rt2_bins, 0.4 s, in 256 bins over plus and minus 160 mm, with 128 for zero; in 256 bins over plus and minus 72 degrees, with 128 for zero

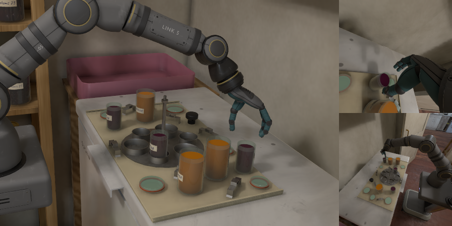R 646 -122 123, -1 0 -100, 80 -60 -1, 59, tips 13 4 104, 18 75 105, 4 75 105. Base. Camera 71 -927 562, 38 84 -39, 92 -39 5

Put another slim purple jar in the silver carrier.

0 129 126 123 128 128 128 70 128 128 128 128 128 128 128 128 128 128 128 128
